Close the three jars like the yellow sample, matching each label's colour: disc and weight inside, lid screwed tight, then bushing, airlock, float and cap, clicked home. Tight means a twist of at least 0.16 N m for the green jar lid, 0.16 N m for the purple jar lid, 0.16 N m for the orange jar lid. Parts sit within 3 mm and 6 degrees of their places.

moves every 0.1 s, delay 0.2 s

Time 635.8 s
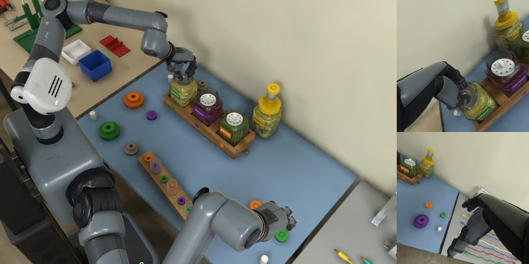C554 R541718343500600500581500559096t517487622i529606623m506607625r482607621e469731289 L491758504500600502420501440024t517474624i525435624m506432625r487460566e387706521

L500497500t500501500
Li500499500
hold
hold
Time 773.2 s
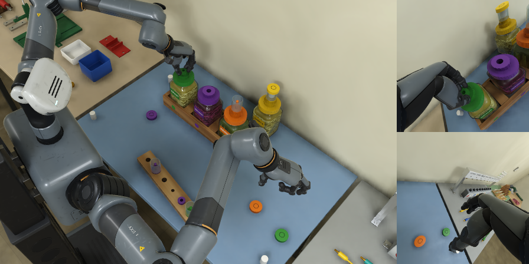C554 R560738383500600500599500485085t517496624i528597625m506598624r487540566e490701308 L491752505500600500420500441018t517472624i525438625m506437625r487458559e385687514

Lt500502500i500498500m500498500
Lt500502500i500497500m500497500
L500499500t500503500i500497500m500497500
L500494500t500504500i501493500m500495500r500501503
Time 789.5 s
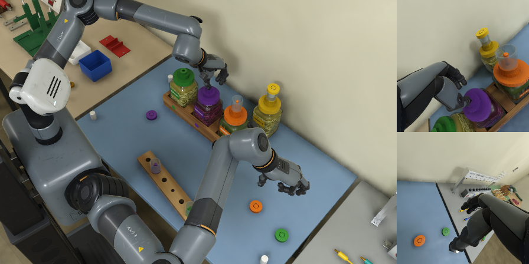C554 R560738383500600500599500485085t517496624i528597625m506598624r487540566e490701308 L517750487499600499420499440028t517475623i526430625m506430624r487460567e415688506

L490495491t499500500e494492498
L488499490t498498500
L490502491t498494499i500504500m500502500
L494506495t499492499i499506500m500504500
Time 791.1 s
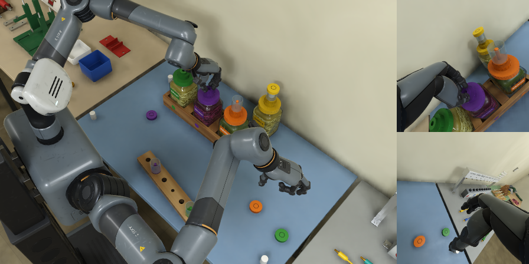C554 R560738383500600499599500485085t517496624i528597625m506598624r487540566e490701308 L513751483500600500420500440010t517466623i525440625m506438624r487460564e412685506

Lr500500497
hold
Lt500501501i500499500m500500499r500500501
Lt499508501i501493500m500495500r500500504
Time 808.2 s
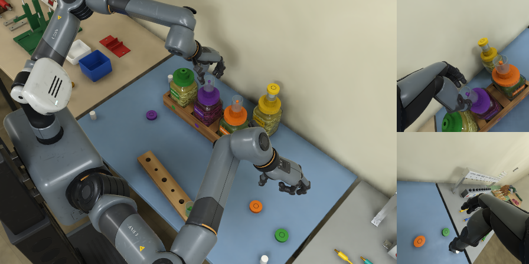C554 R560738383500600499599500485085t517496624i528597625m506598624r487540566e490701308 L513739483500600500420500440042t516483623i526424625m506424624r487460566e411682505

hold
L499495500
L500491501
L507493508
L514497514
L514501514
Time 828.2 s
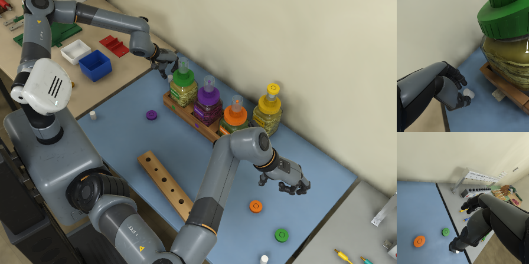C554 R560738383500600499599500485085t517496624i528597625m506598624r487540566e490701308 L475790535500600499420500440026t517474623i525431625m506431624r487460566e373703519

L500504500i500504500m500503501r500500501
Lt500498501i500505500m500504501
Li500505500m500505500
Lt500496500i500505500m500506500
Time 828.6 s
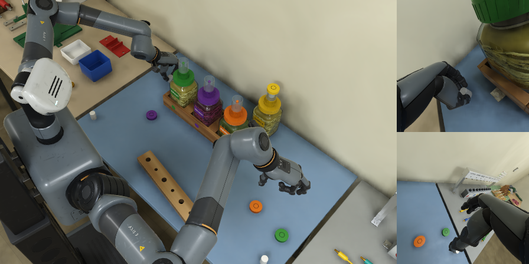C554 R560738383500600499599500485085t517496624i528597625m506598624r487540566e490701308 L475793536500600500420500440018t517471623i525437624m506435625r487460567e376704520

Lt500498500i500501500m500501500
L499499500t500494498i500502499m500502499r500500499
L499497500t501490497i500503499m500503498r500500497
L500490500t501488496i500505498m500505497
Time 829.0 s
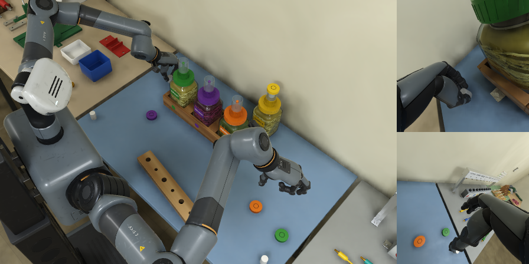C554 R560738383500600499599500485085t517496624i528597625m506598624r487540566e490701308 L475793536500600500420500440015t517470624i525440625m506438625r487460567e376704520

L501481499t501489497r500500497
L501473499i500506498m500506498r500500497
L500472499r500500497
L500482499r500500497
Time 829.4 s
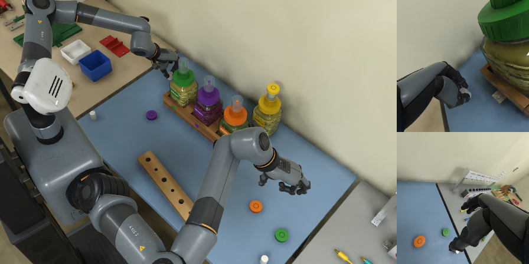C554 R561738383500600499599500485085t517496624i528597625m506598624r487540566e490701308 L475785535500600500420500440012t517468623i525440624m506438624r487460563e373702519

L500494500
Lr500499497
hold
L499498500
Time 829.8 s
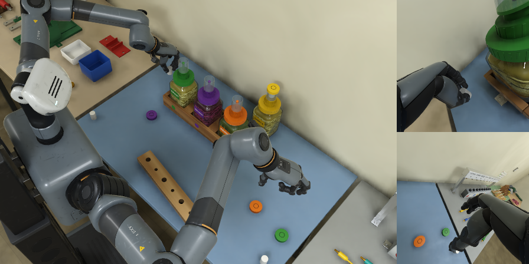C554 R560738383500600499599500485085t517496624i528597625m506598624r487540566e490701308 L475781535500600500420500440012t517468623i525440624m506439625r487460560e371701519

L499490500r500499498
L500480499
L501467499
L501455498
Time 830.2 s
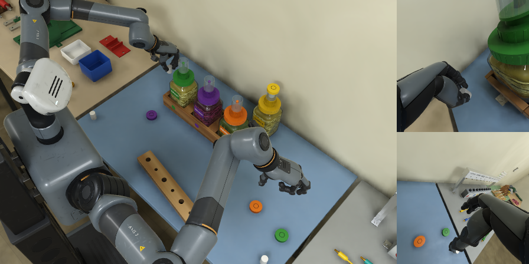C554 R560738383500600499599500485085t517496624i528597625m506598624r487540566e490701308 L475778535500600499420500440012t517468623i525440624m506439625r487458557e371701518

L503449495e495487494
L506448491
L510449486
L513452481
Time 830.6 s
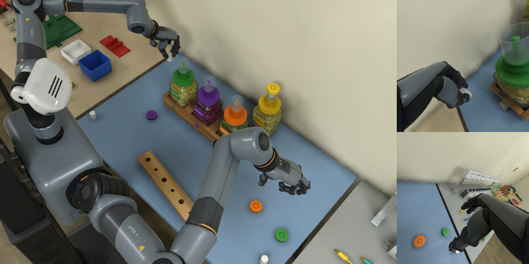C554 R560738383500600499599500485085t517496624i528597625m506598624r487540566e490701308 L476758534500600500420500440012t517468623i525440624m506439625r487458556e368697516

L516456476
L520460471
L523466467
L526472464e529482494
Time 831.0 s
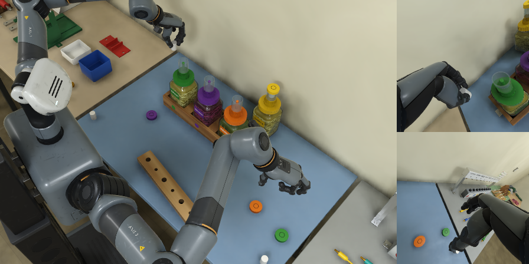C554 R560738383500600499599500485085t517496624i528597625m506598624r487540566e490701308 L483738525500600499420500440012t517468623i525440624m506439625r487458556e372692515

L528478460e532481492
L530484458e535484490
L531492457e537487489
L531498457e537490487
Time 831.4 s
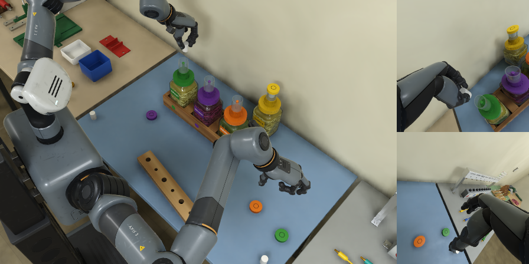C554 R560738383500600499599500485085t517496624i528597625m506598624r487540566e490701308 L494726508500600499420500440012t517468623i525440624m506439625r487458556e384685513

L529505458e536492486
L527510462
L520511471
L513510481
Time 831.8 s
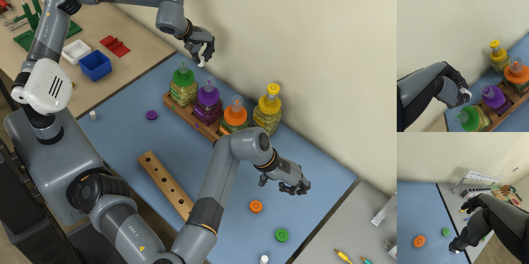C554 R561738383500600499599500485085t517496624i528597625m506598624r487540566e490701308 L508726490500600500420499440012t517468623i525440624m506439625r487458556e401680507

L506505491
hold
L499500500
hold
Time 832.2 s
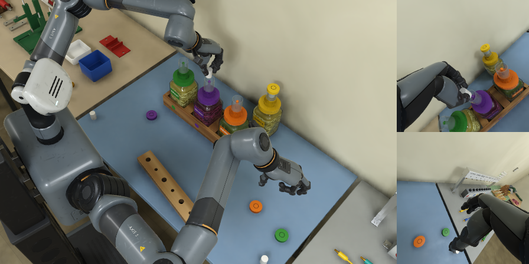C554 R561738383500600499599500485085t517496624i528597625m506598624r487540566e490701308 L513730482500600500420500440012t517468623i525440624m506439625r487458556e410679503

L500501500
L501502501
L501505501
L501508501
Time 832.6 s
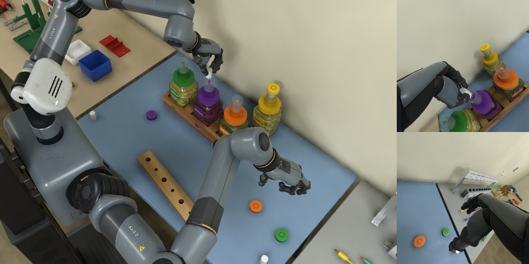C554 R561738383500600499599500485085t517496624i528597625m506598624r487540566e490701308 L513730482500600500420500440012t517468623i525440624m506439625r487458556e410679504

L500511501
L500512501
L500512500
L500510500
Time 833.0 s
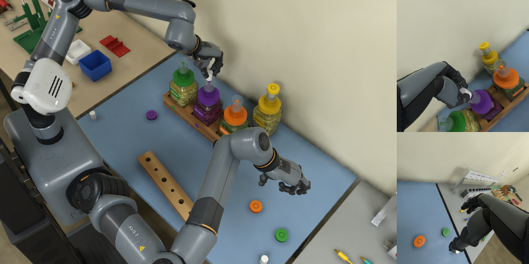C554 R561738383500600499599500485085t517496624i528597625m506598624r487540566e490701308 L513734483500600500420500440012t517468623i525440624m506439625r487458556e410680504

L500506500t500493498i500504499m500505498r500499500
Lt500498500i500501500m500502500r500499500
Lt500501500i500499500m500499500r500501500
L500500500t500501500i500499500m500499500r500501500
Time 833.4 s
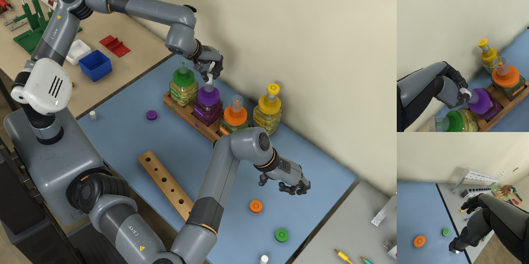C554 R561738383500600499599500485085t517496624i528597625m506598624r487540566e490701308 L513738483500600500420500440012t517468623i525440625m506439625r486457556e411682505

Lt500501500i500498500m500498500
Lt500502500i500497500m500497500
Lt500504500i501494500m500495500r500500502
Lr500501505
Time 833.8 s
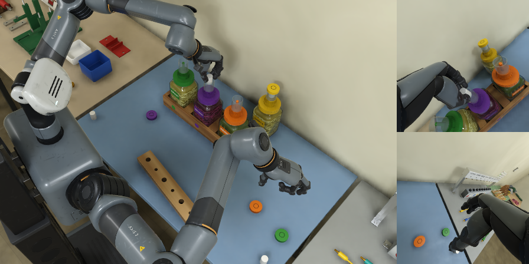C554 R561738383500600499599500485085t517496624i528597625m506598624r487540566e490701308 L513738483500600500420500440016t517470624i525438625m506436625r487458556e411682505

Lt500502500r500501507
Lm500500499r500501506
Lr500501505
hold
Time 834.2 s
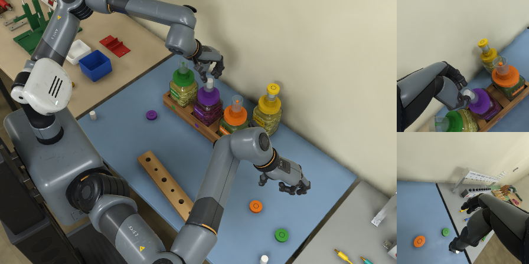C554 R560738383500600499599500485085t517496624i528597625m506598624r487540566e490701308 L513738483500600500420500440025t517474624i525433625m506432625r487459562e411682505

L503499504r500500502
L508497509
L510498511
L509500511
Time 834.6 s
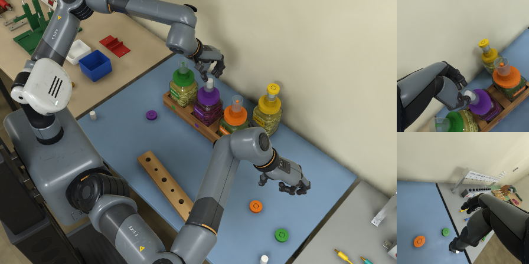C554 R560738383500600499599500485085t517496624i528597625m506598624r487540566e490701308 L515737485500600500420500440025t517474624i525433625m506433624r487460566e412682505

L506503507
L502505502
L500506500
L499505499
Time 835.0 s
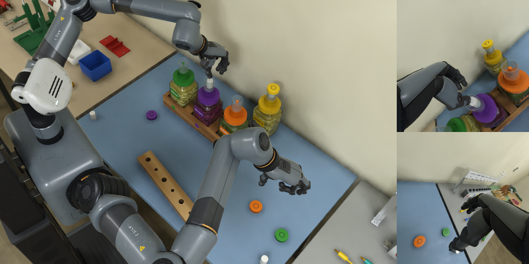C554 R561738383500600499599500485085t517496624i528597625m506598624r487540566e490701308 L518738488500600500420500440025t517474624i525433625m506433624r487460566e413684505

L500503500
hold
L499502500
L498502499
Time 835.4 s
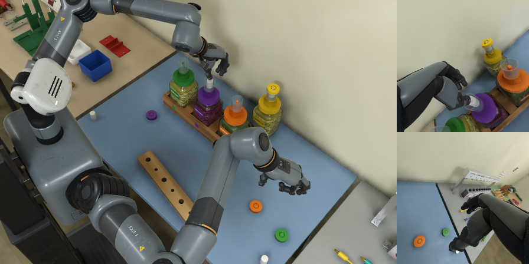C554 R560738383500600500599500485085t517496624i528597625m506598624r487540566e490701308 L518739488500600500420500440024t517474624i525433625m506433624r487460566e413684505

L497502499
hold
Lt500502500
L499502500t500503500
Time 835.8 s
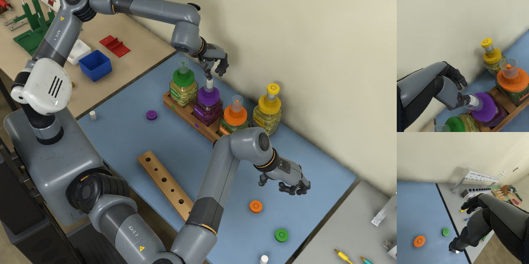C554 R560738383500600499599500485085t517496624i528597625m506598624r487540566e490701308 L517739487500600499420500440023t517472623i525433625m506433624r487460566e413684505

hold
L499501500
L499499500t500502501
L500497499
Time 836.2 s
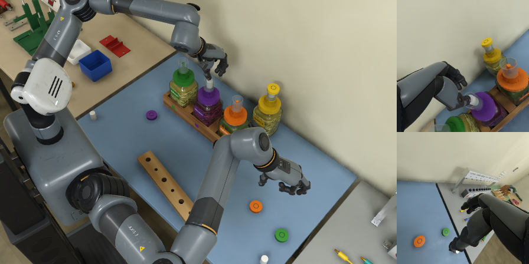C554 R560738383500600499599500485085t517496624i528597625m506598624r487540566e490701308 L517739487500600499420500440024t517474623i525433625m506433624r487460566e413684505

L500494499
L500493500t500499500
hold
hold
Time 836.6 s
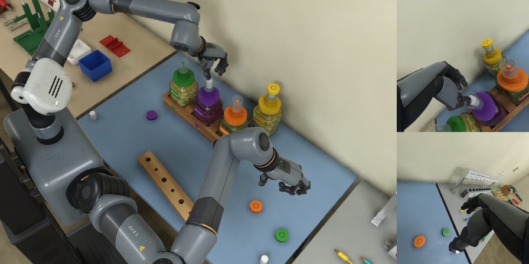C554 R561738383500600499599500485085t517496624i528597625m506598624r487540566e490701308 L517738487500600500420500440026t517476624i525433625m506433624r487460566e412684505

hold
R499502494500507500500t500506500i500496499m500494500 L498491501500498500500
R497504488500515500500t500511500i499491499m500489500 L495483502500495500500e496490495
R495511482500517500500t500511500i499490500m500488500 L484480508500493500500
